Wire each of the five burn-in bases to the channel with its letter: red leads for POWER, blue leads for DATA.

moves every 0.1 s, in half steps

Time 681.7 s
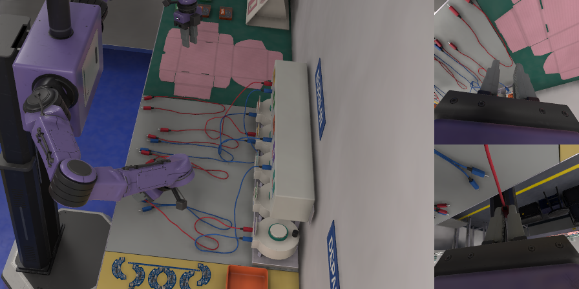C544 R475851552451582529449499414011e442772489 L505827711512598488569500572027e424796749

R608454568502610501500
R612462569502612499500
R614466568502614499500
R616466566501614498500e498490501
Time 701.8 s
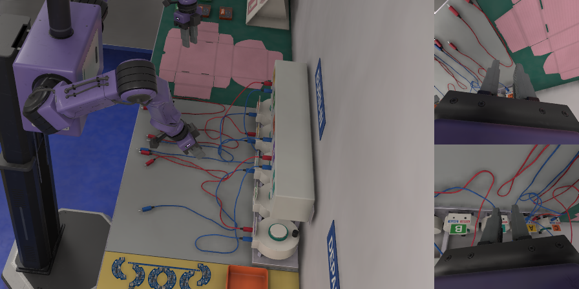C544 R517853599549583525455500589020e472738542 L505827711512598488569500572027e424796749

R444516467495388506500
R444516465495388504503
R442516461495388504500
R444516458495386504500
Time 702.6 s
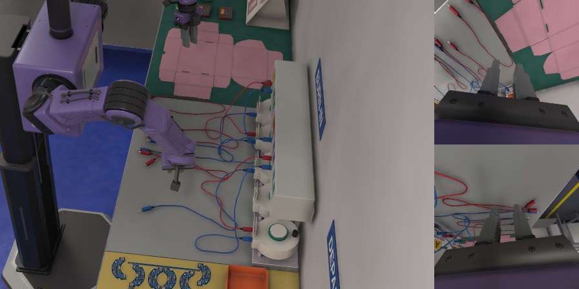C544 R498858586490587548403501478026e469741527 L505827711512598488569500572027e424796749

R445516450493388498500
R447514447493388498500
R450514446494386495500
R452514443496386495500
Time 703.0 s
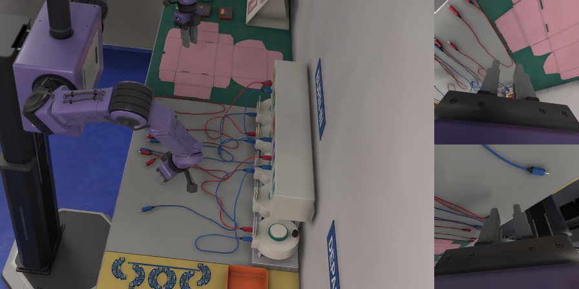C544 R489861577465589529437500423026e471743529 L505827711512598488569500572027e424796749

R454516445496386495500
R456514444497388497500e512496534
R464512450499392496500e509492537
R470512457499398496500e506490536
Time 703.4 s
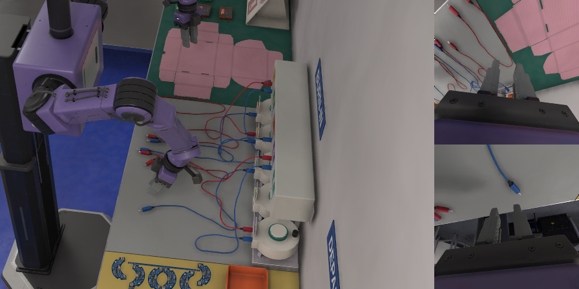C544 R481864567457590501498500400026e473743534 L505827711512598488569500572027e424796749

R480518468501414496500
R489524478501432496500
R495528489501458498500
R499524496499478498500
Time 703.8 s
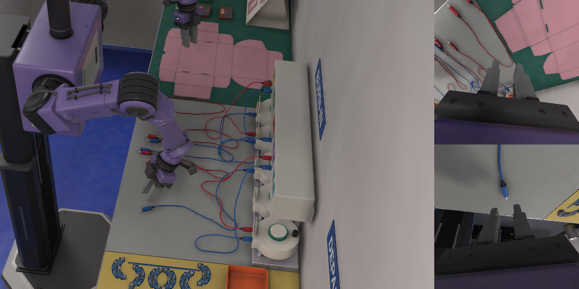C544 R479867563463591484541500409026e475744538 L505827711512598488569500572027e424796749

R500516500
hold
R500502500500500500500
hold
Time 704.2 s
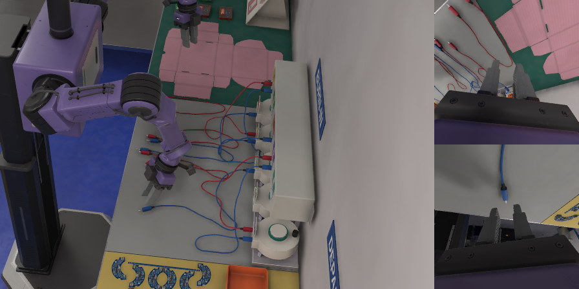C544 R478869563463591482544500410026e476745540 L505827711512598488569500572027e424796749

hold
R502502499
R502504499497502505497
R502514501493504512500
R502524501491508519500
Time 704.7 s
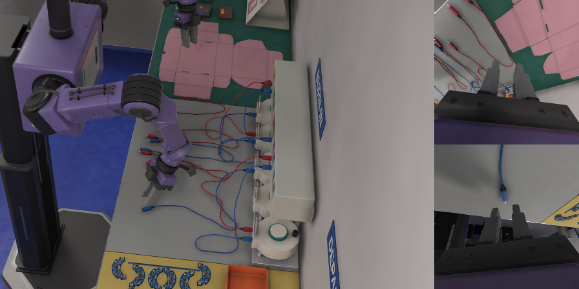C544 R479870563461590481543500410023e477747540 L505827711512598488569500572027e424796749

R503536503490508524500
R504542501490508524500
R502542501493506517500
R500538500495504510500
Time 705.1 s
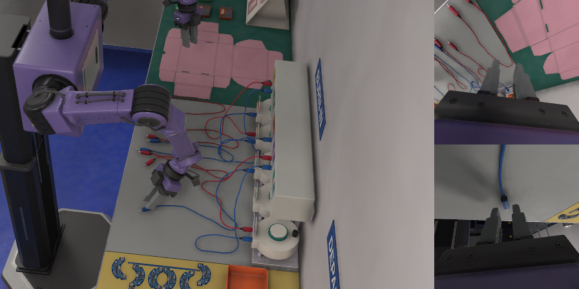C544 R479876563449583478539500408023e482757543 L505827711512598488569500572027e424796749

R500528500
R500516500
hold
R500502500500500500477
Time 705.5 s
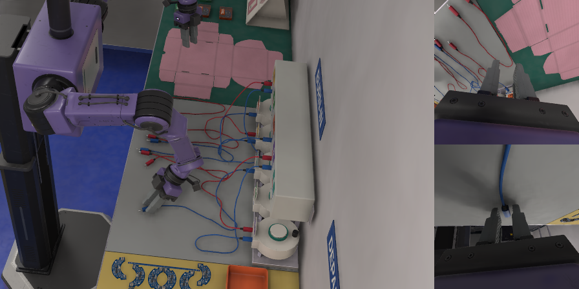C544 R479880563447582478538500408023e483761544 L505827711512598488569500572027e424796749

hold
hold
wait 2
R500494500
R500484500
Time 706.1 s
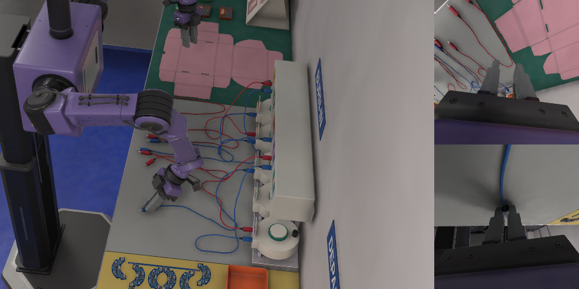C544 R479880563447582478538500408011e483761544 L505827711512598488569500572027e424796749

R500460500
R500432500500502500500
R504402499500508500500
R510382497500518500500
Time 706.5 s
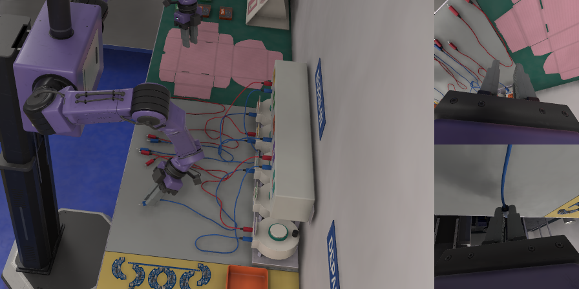C544 R480870563447582479537500407011e480753542 L505827711512598488569500572027e424796749

R522382496500538500500
R536394494501560502500
R550422491501582502500
R561444488501598502500
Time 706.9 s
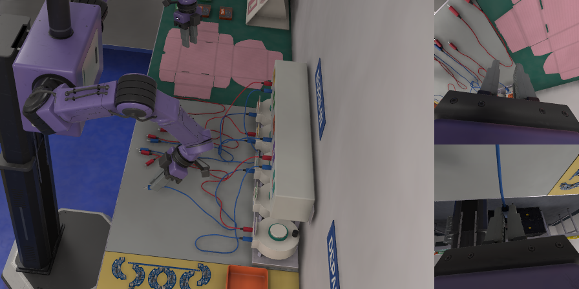C544 R485852562443582495509500400011e472742534 L505827711512598488569500572027e424796749

R567464488501606502500
R573472486500610500500
R575476486500610500500
R579474485500610500500e467492451
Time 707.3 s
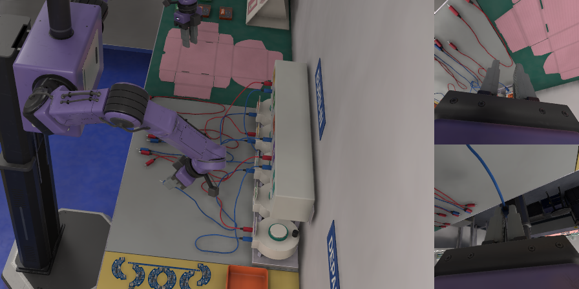C544 R496847560451582529449500414011e468742524 L505827711512598488569500572027e424796749

R579474485502610499500e464488456
R582474482502610499500
R582476480499610498500
R582476475500610500500
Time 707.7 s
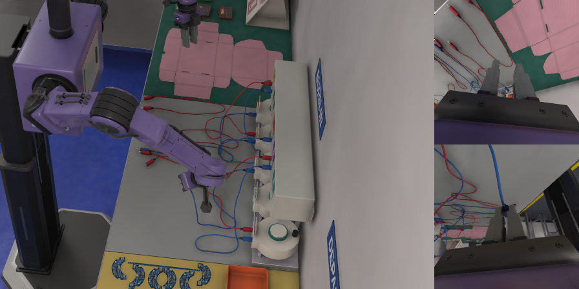C544 R510842557479582553407500463011e462740518 L505827711512598488569500572027e424796749

R582476473500610500500
R583474471500610500500
R585474470499610498500e474464510
R585474468499610498500e480462525
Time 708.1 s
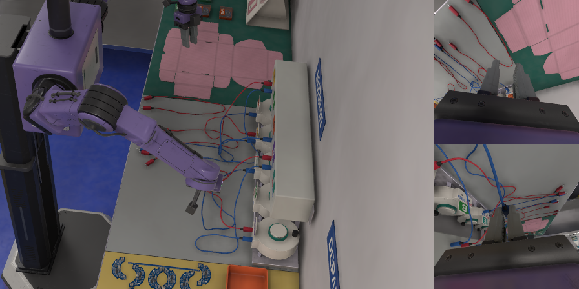C544 R524838553515582556404500526011e456735515 L505827711512598488569500572027e424796749

R581476465499610498500
R580476461500610500500
R576476461500608500500
R570478462500608500500
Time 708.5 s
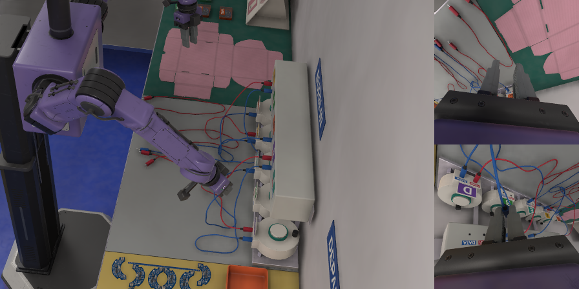C544 R538834547545582536439499579011e455729522 L505827711512598488569500572027e424796749

R567482467498604499500
R565488472498596501500
R563494479498578501500
R561496486500558500500
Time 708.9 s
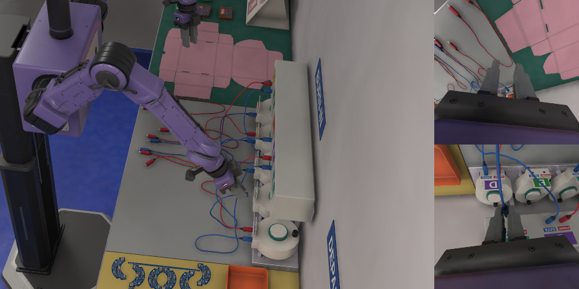C544 R549832541557582505491500600011e461725543 L505827711512598488569500572027e424796749

R549498496499534498500
R533498499499516498500
R515500500
hold
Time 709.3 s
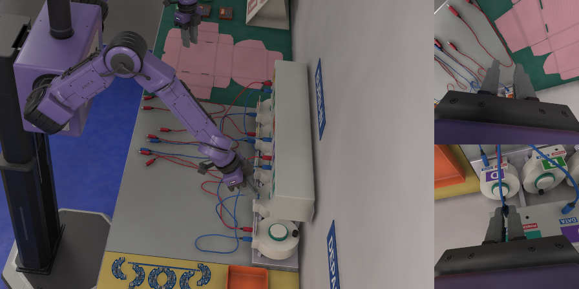C544 R556831540557582496507500600011e465728555 L505827711512598488569500572027e424796749

hold
hold
R509500502
R515502502
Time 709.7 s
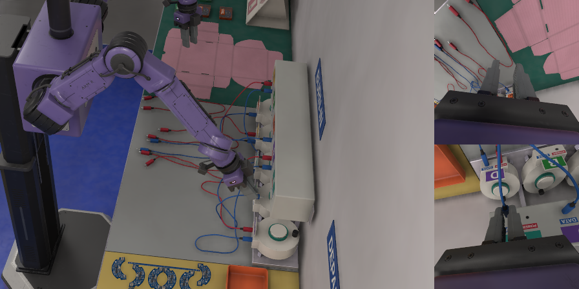C544 R556831540558582496507500600011e465728555 L505827711512598488569500572027e424796749

R523502499
R523502499
R522500498
R518500499
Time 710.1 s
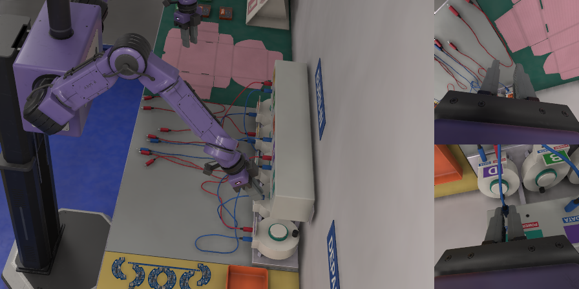C544 R560832540557582496507500600011e468730557 L505827711512598488569500572027e424796749

R522498498
R527498498
R531500499e517522522
R535500498
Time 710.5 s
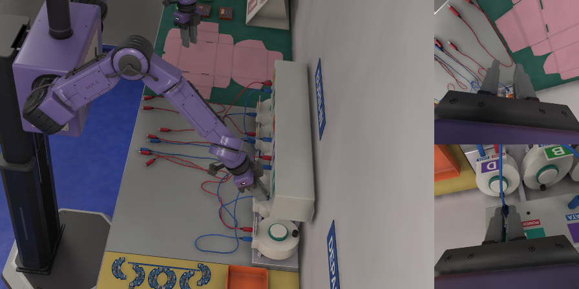C544 R563832540557582496507500600011e470733560 L504827711513598488569500572027e424796749

R535500498498500494500
R539502497498500488500
hold
R530500497500502492500
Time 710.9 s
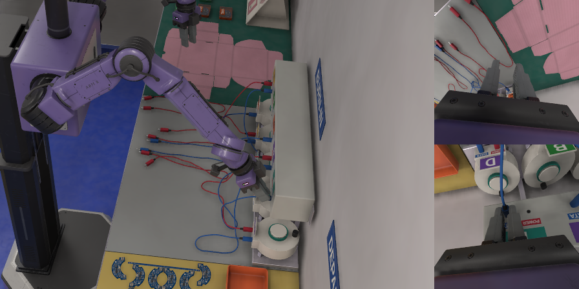C544 R564832540558581496506500600011e471735560 L504827711513598488569500572027e424796749

R531500499
hold
R529500498
hold
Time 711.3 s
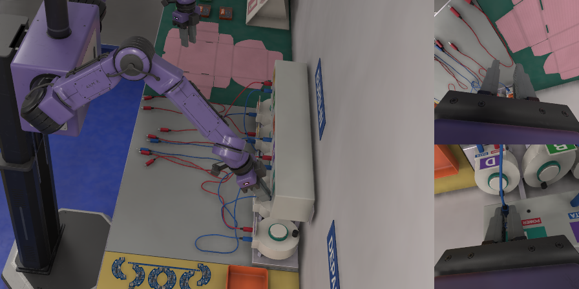C544 R565832540557582496507500600011e471735562 L504827711513598488569500572027e424796749

R529500498500500494500
hold
hold
hold
R516500499499500496500 L509506495500502500500
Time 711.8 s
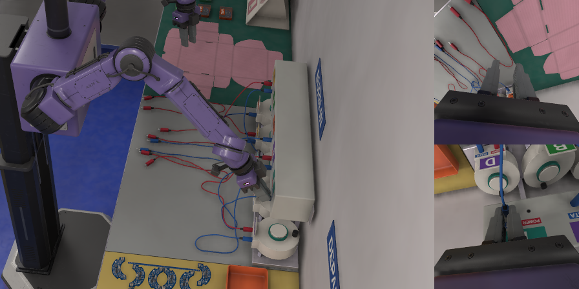C544 R565832540557582496507500600011e472735561 L504827711513598488569500572027e424796749

R506500500499500498500 L507508488500506500500
R502500501 L500516466498514501500
R502500501499500498510 L489524443498524499500
R504500501500500500509 L478534411495536497500
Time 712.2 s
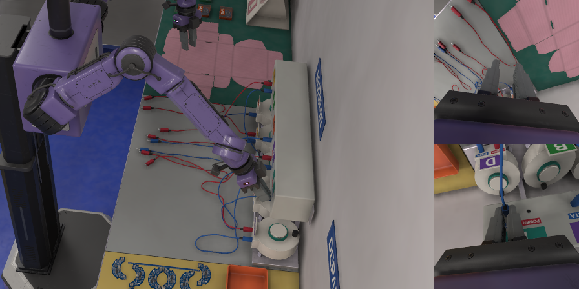C544 R565831540557582496507500600020e471734561 L504829706512598486574500567027e424796749

R502500499 L470542386494548495500
R495498497 L467548368493556496500
R485498498 L464552358492560494500
R463496501 L463552355490560495500
